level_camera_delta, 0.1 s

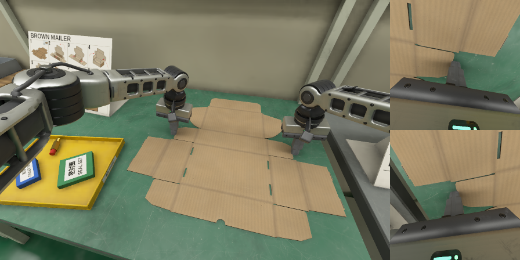R 328 429 385, 10 99 -2, -96 10 24, 0. L -78 429 481, -10 99 3, -97 -10 23, 0. Base. Head 11 41. Camera 442, 0 66 75, 100 0 0

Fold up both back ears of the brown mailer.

R486501491500500502500 L499500489499500498500 B500500500
